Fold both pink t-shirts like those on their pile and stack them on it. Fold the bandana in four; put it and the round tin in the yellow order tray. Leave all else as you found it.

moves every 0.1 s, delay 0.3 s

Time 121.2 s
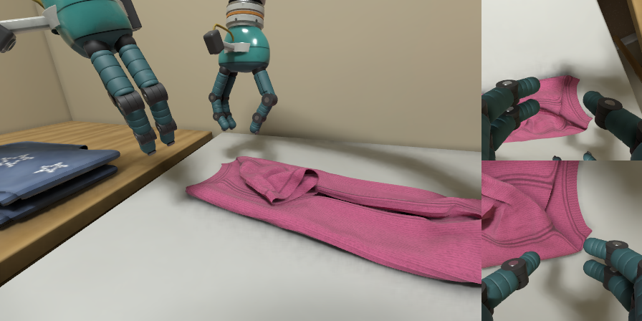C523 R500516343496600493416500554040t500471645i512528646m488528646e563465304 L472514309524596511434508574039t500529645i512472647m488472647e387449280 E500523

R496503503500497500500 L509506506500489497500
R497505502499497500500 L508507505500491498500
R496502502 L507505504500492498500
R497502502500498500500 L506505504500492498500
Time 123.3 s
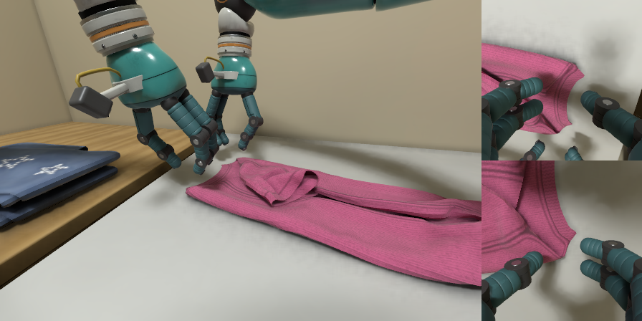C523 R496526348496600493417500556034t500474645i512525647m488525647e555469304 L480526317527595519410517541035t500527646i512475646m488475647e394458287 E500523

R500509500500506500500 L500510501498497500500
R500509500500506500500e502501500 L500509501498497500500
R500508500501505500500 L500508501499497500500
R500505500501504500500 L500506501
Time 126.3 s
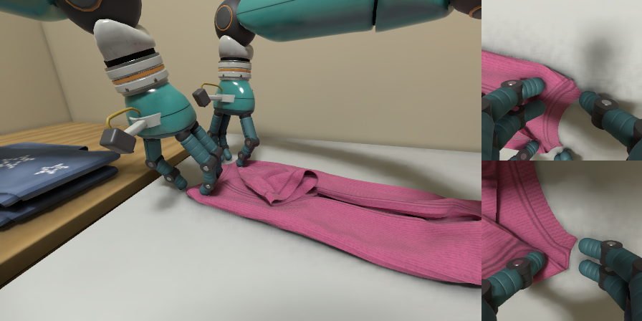C523 R496534348496600495428501569030t500476645i512523647m488523647e555473304 L481535319525595518407518533030t500524645i512477646m488478646e397463290 E500523

R501503499t500504500i500495500m500495500 L502503499t500495500i500506500m500505500
R501503499t500504500i500495500m500495500 L502503499t500495500i500505500m500505500
R502503499t500504500i500495500m500495500 L502503499i500505500m500505500
R502503498t500504501i500495500m500495500 L502503499t500496500i500506500m500505500
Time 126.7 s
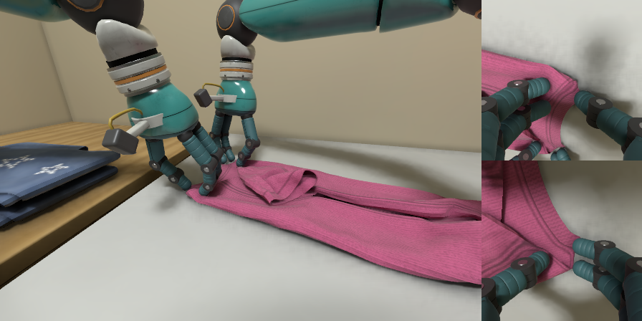C523 R497534348496600495428501569020t500480645i512517647m488517647e557473304 L482535318525595518407518533020t500520645i512482647m488483647e397463290 E500523

Ri500495500m500495500 Lt500496500m500505500
R502504499t500504501i500495500m500494500 L501503500t500496500i500506500m500505500
R502504499t500505500i500495500m500494500 L501503500t500495500i500506500m500505500
R502504499t500505500i500495500m500494500 L501504500t500495500i500503500m500505500
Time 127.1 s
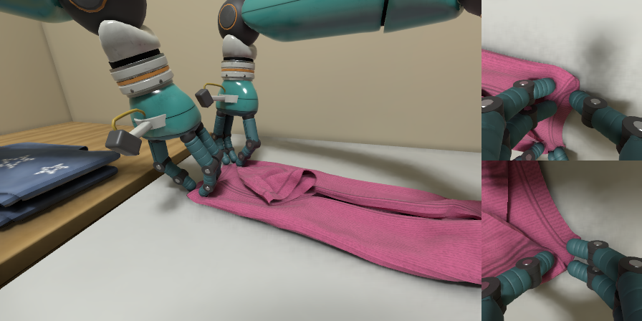C523 R497534347496600495428500569010t500485645i512512647m488512647e558474304 L483536318525595518407518533010t500515645i512487647m488489647e398463290 E500523

R501504499t500505500i500494500m500493499 L501504500t500495500i500500499m500505500
Rt500504500i500494500m500493499 Lt500495500i500499500m500505500
R501504500t500500501i500494500m500494499 Lt500495500m500505500
Rt500511495i500491495m500490495 L499503500t500494500
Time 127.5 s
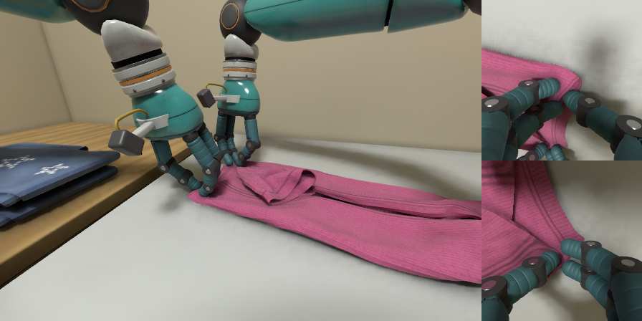C523 R498534346496600495428500569000t500490645i512507647m488507648e559474304 L484536318525595518407519533001t500510646i512490647m488494647e398464291 E500523

Rt500522488i500484490m500482490 Lt500494499
Rt500529481i500479486m500477486 Lt500493497i500505499m500506497
R500502500t500525484i500480488 Lt500482490i500514495m500515492
Rm500482489 Lt500473482i500522490m500523486
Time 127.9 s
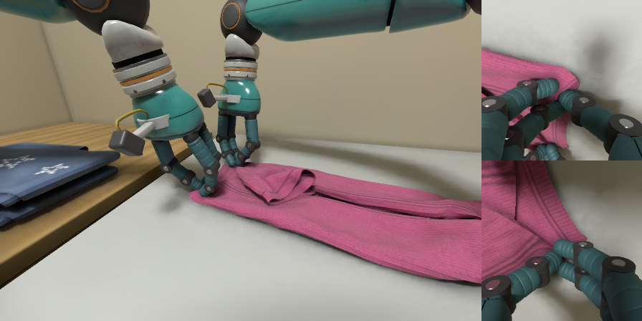C523 R498535346496600495428500569000t500494644i512500646m488500646e560474304 L484536318525595518407518533000t500506646i512489646m488498648e398464291 E500523

Lt500472480i500523488m500524485
Lt500474482
Lm500521487
hold
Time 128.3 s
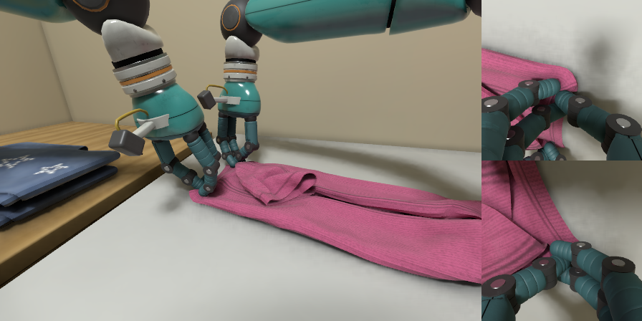C523 R498535346496600495428500569000t500500642i512498644m488496644e560474304 L484536318525595518407519533000t500502644i512491646m488500646e398464291 E500523

R500500501
R501498500 L500500499
R501494500 L501497499
R502490499 L502492499
R503487498 L503487498t500481486i500516491
R503486498t500520486 L504485498t500484488i500511494
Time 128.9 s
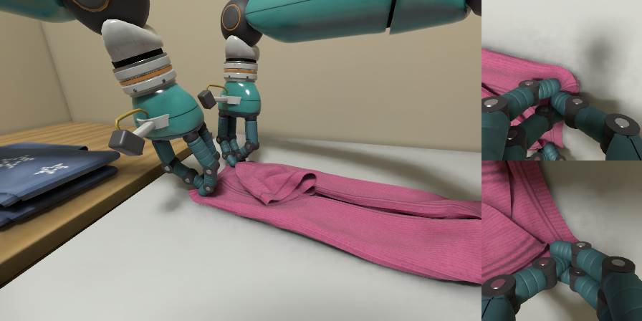C523 R498535346496600495428500569000t500500642i512498644m488496644e560474304 L484535317525595518407518533000t500499643i512491646m488504644e398463291 E500523

R503485498 L504484498m500515490
R503485498 L504484498t500483488i500512494
R504484499 L503484498t500512506i500491505m500490504
R504485498t500513493i500490494m500493495 L503484498
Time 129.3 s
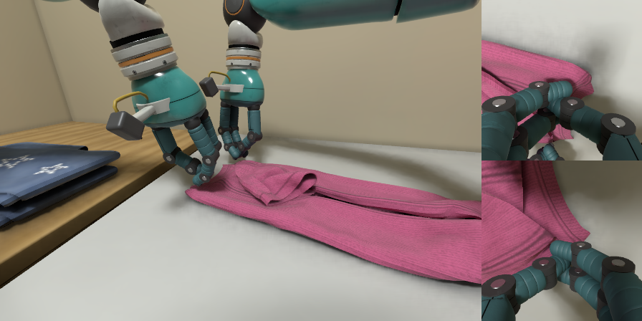C523 R499529345495600495428500569000t500500642i512498644m488495643e562471304 L485531317525595518407518533000t500493640i512501641m488506643e399461291 E500523

R504485498 L504484498m500491503
R503485498t500510495i500493496m500495497 L504485498
R503486498t500506496i500495497m500498498 L503486498t500511504m500492502
R502490499t500501499i500499499m500501500 L502489498i500493503e501491500
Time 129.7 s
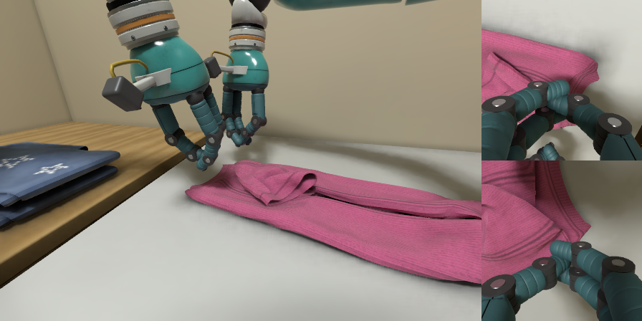C523 R501523344495600495428500569000t500499642i512498644m488496644e564468304 L486523316525595518407518533000t500495641i512499644m488503644e400458291 E500523

R502493499t500496501i500502501m500504502 L502492499m500491503
Rt500495501i500503501m500505502 Lt500509504i500493502m500492504
Rt500495501m500505502 L501499500t500509503i500493502
Rt500495501
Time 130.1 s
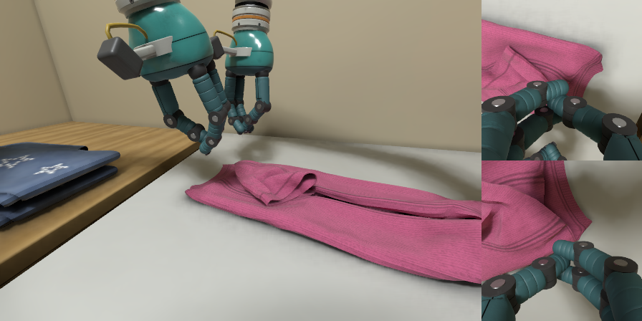C523 R502517344495600495428500569000t500499642i512501645m488498644e566466304 L488517315525595518407518533000t500496641i512498644m488504643e401454291 E500523

Ri500502501m500505502
Rt500495501i500503501m500506502 Li500492503m500490504
R499501500t500487503i500511503m500515504 L499500501t500517505i500484505m500482506
R498502500500499500500t500473503i500526503m500527504 L498501501499501501500t500532505i500471505m500473506
R497504500500498500500t500464503i500530502m500539504 L498501501499502501500t500537505i500465505m500460507
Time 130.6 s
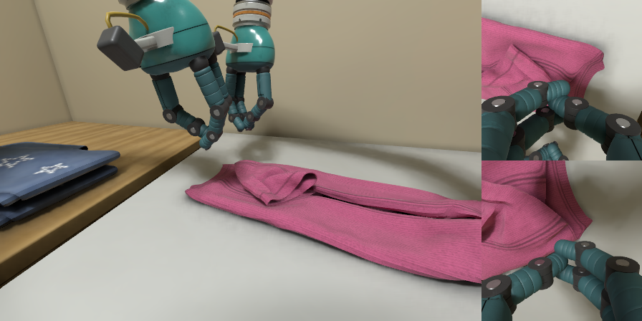C523 R503516343495600495428500569000t500497642i512502645m488499644e566465304 L488516315525595518407518533000t500497640i512499643m488505642e401453292 E500523

R496505499500498500500i500526500m500529501 L498502501499503502500t500540505i500471502
R495506499500497500500t500486500i500516499m500517499 L497503501499503502500m500473502
R495507499500497500500t500496500 L497504501500503502500t500510500i500493499m500487499
R495508499500497500500i500503499m500501499 L496505502500503503500t500502500i500498499m500494499
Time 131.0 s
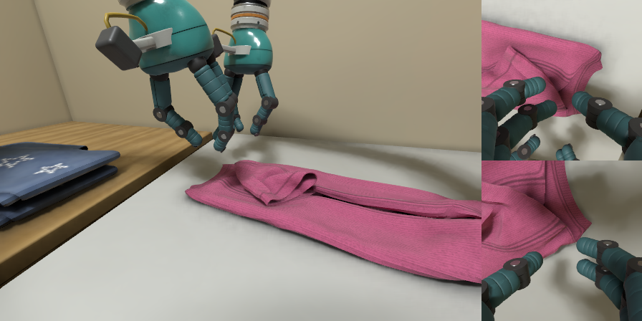C523 R502517343496600495426500568041t500468645i512526648m488528649e566466304 L487517315524596517408517534031t500525644i512472648m488480648e401453291 E500523

R495508499500497500500t500501500 L496506502499504503500m500499499
R496508500500497500500 L497507501499504503500
R496508500500496500500i500499499m500499499 L498507501499504503500t500499501i500501500
R497509499500496500500i500499500 L498508501499504502500
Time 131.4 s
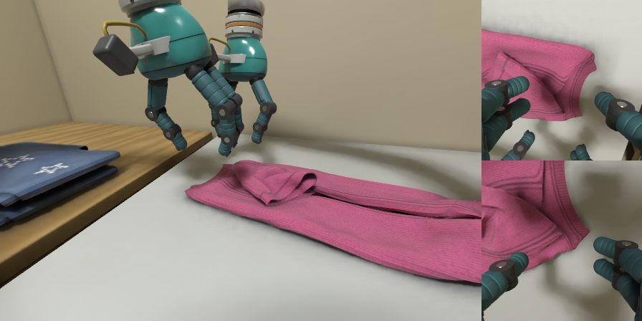C523 R499520343496600495423500564060t500461645i512537647m488538648e564467304 L486518316521597515409514539060t500539644i512462647m488462648e401454292 E500523

R499509500t500501501 L498508501500504502500
R500509500500499500500t500502501m500499500 L499509501500504503500t500499500m500501499
R500509500 L500509500499504503500
R500509500t500501500e501501500 L500510500t500499500i500501499
